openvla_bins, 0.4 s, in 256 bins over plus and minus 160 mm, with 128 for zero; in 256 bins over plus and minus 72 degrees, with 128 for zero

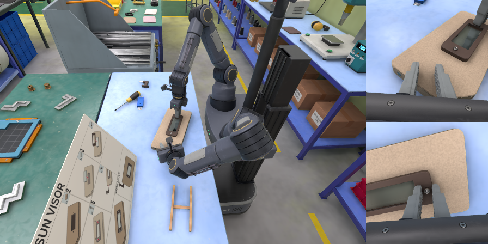R -26 -43 1109, -4 71 70, 37 -64 67, 15. L -86 107 964, -34 -30 89, 93 -23 28, 24. Camera 787, 4 -72 -70

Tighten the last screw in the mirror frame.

128 128 128 131 68 70 35 128 128 128 128 128 128 55
